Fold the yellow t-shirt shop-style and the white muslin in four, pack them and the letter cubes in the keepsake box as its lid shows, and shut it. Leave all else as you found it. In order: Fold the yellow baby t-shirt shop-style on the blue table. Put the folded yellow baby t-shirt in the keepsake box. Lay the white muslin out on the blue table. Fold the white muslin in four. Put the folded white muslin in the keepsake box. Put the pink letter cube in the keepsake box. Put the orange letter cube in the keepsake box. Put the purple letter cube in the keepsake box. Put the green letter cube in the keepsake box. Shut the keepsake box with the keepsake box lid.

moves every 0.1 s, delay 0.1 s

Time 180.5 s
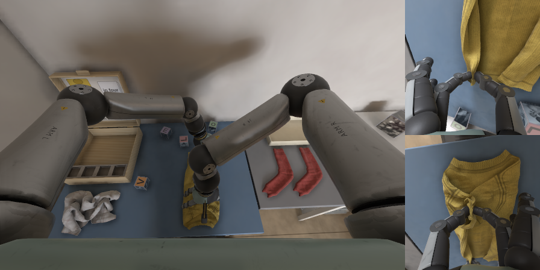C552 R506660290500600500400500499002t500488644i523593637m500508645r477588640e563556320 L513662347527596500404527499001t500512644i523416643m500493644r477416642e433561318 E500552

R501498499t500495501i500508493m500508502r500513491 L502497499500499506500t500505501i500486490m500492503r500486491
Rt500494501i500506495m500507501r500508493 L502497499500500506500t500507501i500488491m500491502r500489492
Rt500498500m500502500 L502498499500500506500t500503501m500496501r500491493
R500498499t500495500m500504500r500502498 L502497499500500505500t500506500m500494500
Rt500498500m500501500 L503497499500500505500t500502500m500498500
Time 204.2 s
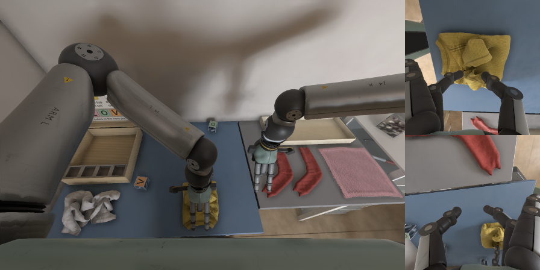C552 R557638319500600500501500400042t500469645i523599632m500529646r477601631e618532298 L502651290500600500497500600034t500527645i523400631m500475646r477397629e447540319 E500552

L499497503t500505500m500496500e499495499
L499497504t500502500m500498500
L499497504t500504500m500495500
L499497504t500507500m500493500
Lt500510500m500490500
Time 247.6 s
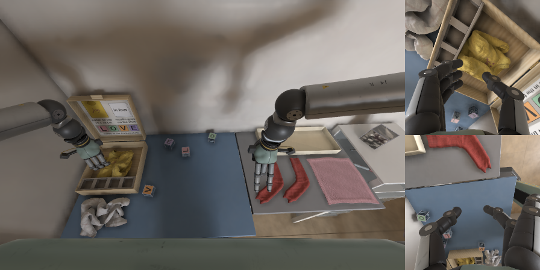C552 R557638319500600500501500400042t500469645i523599632m500529646r477601631e619531298 L384661335500600500444500583034t500525644i523475646m500474646r477475646e368553272 E500552

L501504501500485500500t500496500i500504500m500504500r500504500
L500505501500484500500t500497501i500504501m500503501r500504501
L500505501501484500500i500504500m500504500r500504500
L501506501501484500500t500496500i500505500m500504500r500504500
L500506500500484500500t500496500m500504500
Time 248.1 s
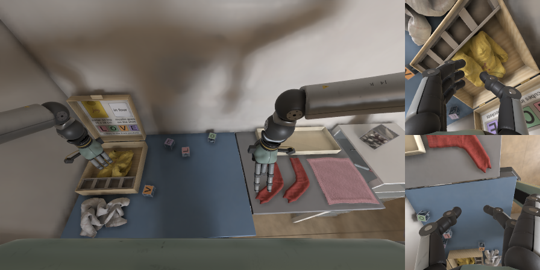C552 R557638319500600500501500400042t500469645i523599632m500529646r477601631e619531298 L384664336500600500423500564027t500522645i523480647m500478646r477480647e369556273 E500552

L500506501500485500500t500495500i500505500m500504500r500504500
L501507501500485500500m500504500
L501507501500485501500t500496500i500504500m500504500r500504500
L500507500500484501500m500504500r500503500
L500507501500485500500t500499500i500501500m500500501r500501500
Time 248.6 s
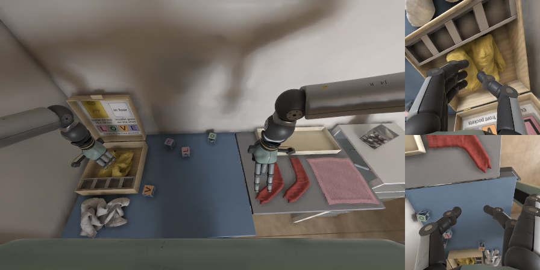C552 R557638319500600500501500400042t500469645i523599632m500529646r477601631e619531298 L384668337500600500408500539016t500517645i523485647m500484646r477485647e370558275 E500552

L500509501500485500500t500495498i500503499m500502499r500503499e505504508
L501511501501486500500t500498500i500502500m500502500r500502500e505503509
L501513502501486500500t500499500i500501500m500501500r500501500e505506506
L500515501500487500500t500497500i500501500m500502500r500502500
L500516501500487501500t500499500i500501500m500502500r500502500
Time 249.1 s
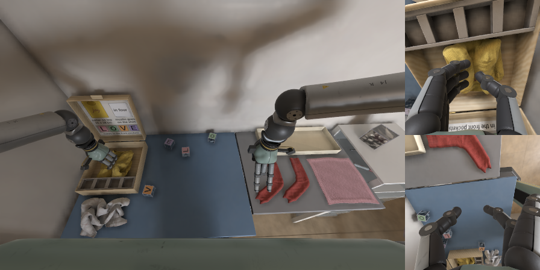C552 R557638319500600500501500400042t500469645i523599632m500529646r477601631e619531298 L384676338501600499401501513011t500514644i523487646m500485646r477487646e372562278 E500552

L500516501500487501500t500501500i500500501m500501500r500501500
L501516500500489500500t500498499i500502499m500502499r500502499
L501515499500492500500t500500501i500501500m500501500r500501500
L501514499501496500500t500500501m500500501
L501513498t500496499i500502500m500502500r500502500
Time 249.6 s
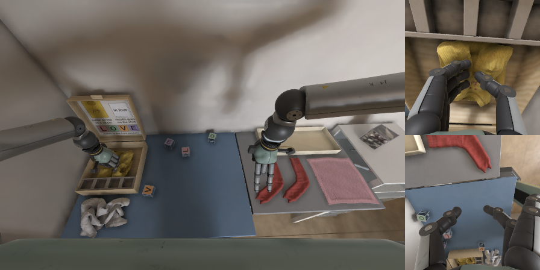C552 R557638318500600500501500400042t500469645i523599632m500529646r477601631e619531298 L384685339500600499400500495009t500513645i523488646m500487646r477489646e375567280 E500552

L500508498t500500501i500501500m500500501r500500501
Lt500499500m500501500r500501500
Lt500496498i500502499m500502499r500502499
Lt500493497i500503499m500504498r500503498
Lt500495498m500503499r500502499
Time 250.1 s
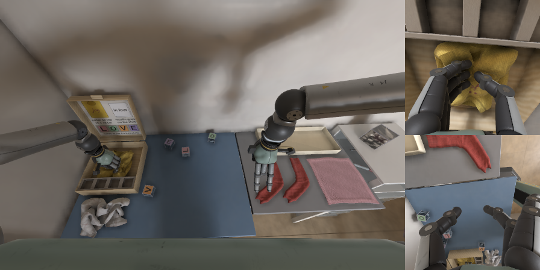C552 R557638319500600500501500400042t500469645i523599632m500529646r477601631e619531298 L384687339500600500400500496001t500508643i523491646m500490645r477492645e375568281 E500552

Lt500499500i500501500m500501500
L501501499r500500501
L501502499t500502501i500499501m500499501r500499501
L501503499t500502501
L501504499
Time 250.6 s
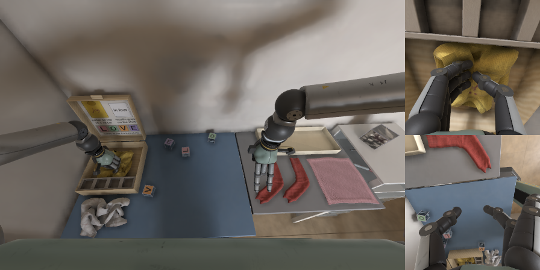C552 R557638319500600500501500400042t500469645i523599632m500529646r477601631e619531298 L384688339500600500400500495001t500509643i523491646m500490646r477491646e376569281 E500552

L501504499t500502501
L501504499
L501498499
hold
L500498499
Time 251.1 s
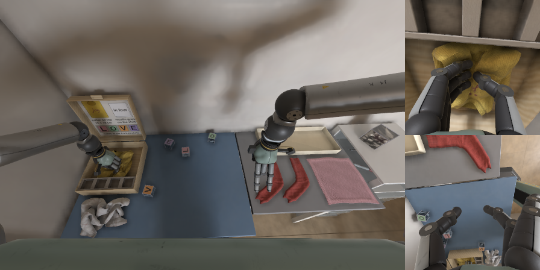C552 R557638319500600500501500400042t500469645i523599632m500529646r477601631e619531298 L384689339500600500400500495002t500510644i523491646m500490646r477491646e376569281 E500552

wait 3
Li500499500
Lt500502501i500498501m500498501r500498501
Lt500504501i500496501m500497501r500496501
Lt500505501i500496501m500496501r500495501
Li500496500m500496500
Lt500504500i500496500r500496500
Lt500503500m500497500
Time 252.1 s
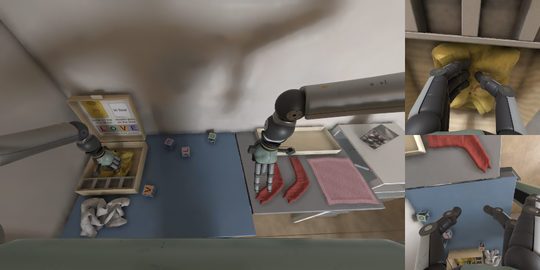C552 R557638319500600500501500400042t500469645i523599632m500529646r477601631e619531298 L384689339500600500400500496009t500514645i523488646m500487647r477487647e376569281 E500552

Lt500503500i500497500
Lt500505500i500495500m500496500r500496500
Lt500505500i500495500m500496500r500496500
Lt500505500i500494500m500495500r500496500
Lt500506500i500493501m500494500r500497500
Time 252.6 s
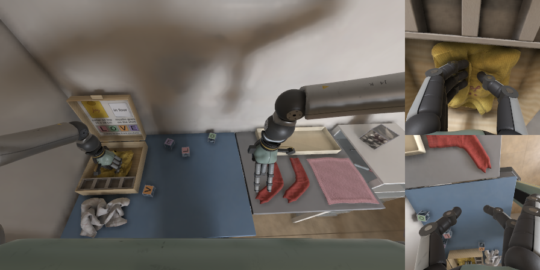C552 R557638319500600500501500400042t500469645i523599632m500529646r477601631e619531298 L384689339500600500400500496019t500519645i523483646m500483646r477483646e376569281 E500552

Lt500507500i500493501m500496500r500497500
Lt500508500i500493501m500497500r500496500
Lt500507500i500493500m500498500r500496500
Li500493500m500497500r500495500
Lt500502500i500493500m500496500r500495500
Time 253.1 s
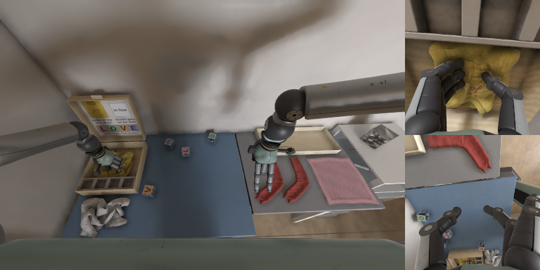C552 R557638319500600500501500400042t500469645i523599632m500529646r477601631e619531298 L384689339500600500400500496032t500528645i523474646m500478646r477478646e376569281 E500552

Lt500501500i500493500m500495500r500495500
Lt500502500i500493500m500495500r500495500
Lt500503500i500493500m500495500r500495500
Li500495500
L501499498t500503500i500497500
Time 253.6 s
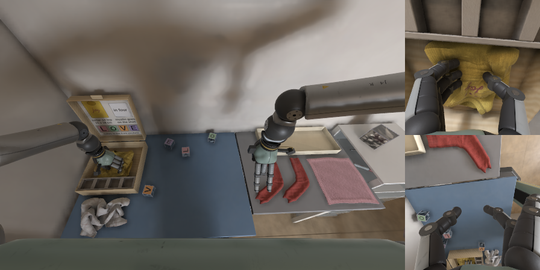C552 R557638319500600500501500400042t500469645i523599632m500529646r477601631e619531298 L384689339500600500400500496041t500530645i523467646m500471646r477471646e376569281 E500552

Lt500505500i500496500m500497500r500497500
L501499499t500506500r500497500
Lm500497500r500497500
Lt500504500i500496500m500496500r500496500
hold
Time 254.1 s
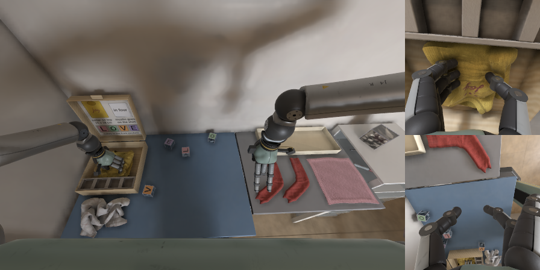C552 R557638319500600500501500400042t500469645i523599632m500529646r477601631e619531298 L384689339500600500400500496050t500535644i523464646m500468646r477468646e376569281 E500552

hold
Lt500504501i500496501m500497501r500496501
Lt500505501i500496501m500497500r500496500
Lt500505501m500497500r500497500
Lt500505500
L501499499t500506500i500497500m500497500r500498500
Lt500507500i500496500m500496500r500497500
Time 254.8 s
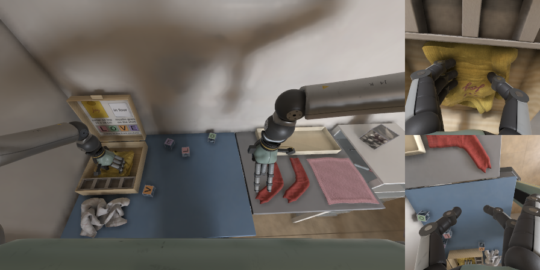C552 R557638319500600500501500400042t500469645i523599632m500529646r477601631e619531298 L384689339500600500400500496059t500539645i523461647m500463646r477463646e376569281 E500552

Lt500507500i500495500r500497500
hold
Lt500507499i500494500m500496500r500496500
Lt500507499i500493500m500495500r500494500
Lt500507499m500495500
Lt500506500m500495500r500495500
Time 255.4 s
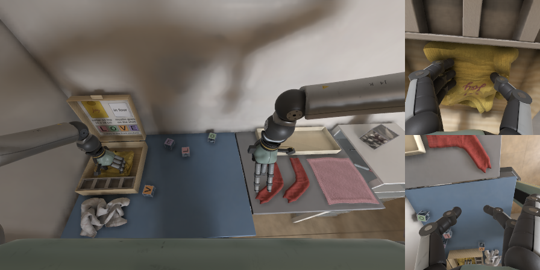C552 R557638319500600500501500400042t500469645i523599632m500529646r477601631e619531298 L384689339500600500400500496069t500545645i523457647m500458646r477459646e376569281 E500552

Lt500507500i500494500m500494500r500496500
Lt500507500i500493500m500494500
Lt500508500i500493500m500494500r500496500
Lt500509500i500493500m500493500r500495500
Lr500495500
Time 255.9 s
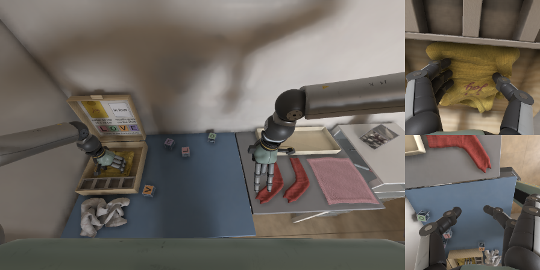C552 R557638319500600500501500400042t500469645i523599632m500529646r477601631e619531298 L384689339501600500400500496079t500549645i523451647m500453646r477454646e376569281 E500552

Lr500497500
Li500498499
Lt500498500i500499500m500499500r500501500
Lt500492500i500502500m500503500r500503500
Lt500487499i500505500m500506500r500506500
Lt500487499i500507500m500507500r500506500
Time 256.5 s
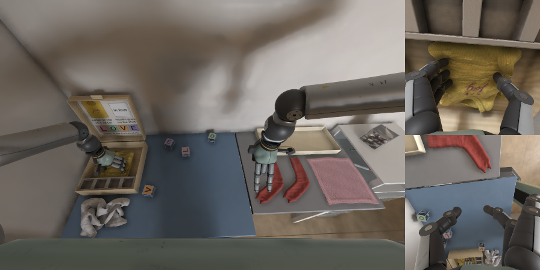C552 R557638319500600500501500400042t500469645i523599632m500529646r477601631e619531298 L384689339500600500400500496075t500544645i523450647m500452646r477455646e376569281 E500552

hold
Lt500496500r500503500
L501497499500500501500t500500501i500501500r500501500
L501492499t500505501i500499500m500499500r500498500
L501488499t500505500i500502500m500501500r500498500
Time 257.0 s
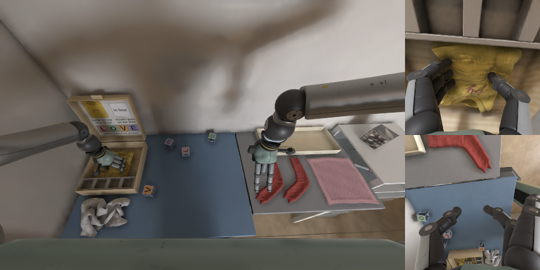C552 R557638319500600500501500400042t500469645i523599632m500529646r477601631e619531298 L384687339500600500400500496068t500541645i523454647m500455647r477458646e376568281 E500552

L500487499t500509500i500499500m500498500r500494500
L501487500t500505500i500502500m500501500r500498500
L501487501501499500500t500506500i500498500m500497500r500496500
L501488501t500503500i500499500m500499500r500499500
L501488502t500505500i500496500m500496500r500496500
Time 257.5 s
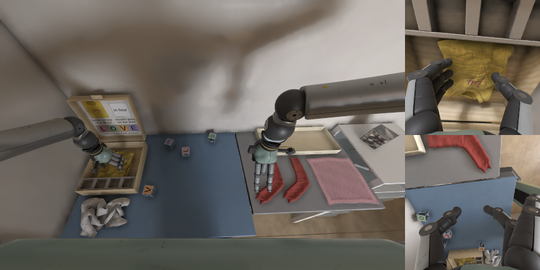C552 R557638319500600500501500400042t500469645i523599632m500529646r477601631e619531298 L384681339500600500400500495076t500547645i523454647m500453647r477454646e374565279 E500552

L500488504t500502500i500498500m500498500r500498500
L500488505t500502500
L501489505t500499500i500501500m500501500r500501500
L501488507
L501489507i500501500m500501500
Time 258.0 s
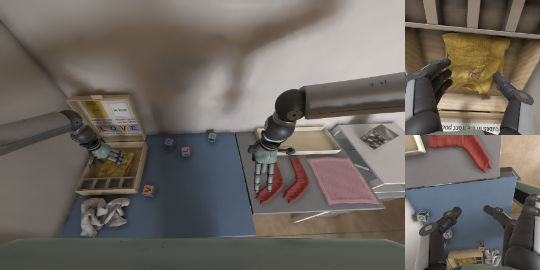C552 R557638319500600500501500400042t500469645i523599632m500529646r477601631e619531298 L384675343500600501400500495079t500549645i523452647m500452647r477452647e374563280 E500552

L501491508t500496500i500502500m500502500r500502500
L501492508t500501500i500501500m500501500r500501500
L501492508t500497500i500503500m500503500r500503500
L501493509i500502500m500502500r500502500
L501494509t500501500i500501500m500501500r500501500
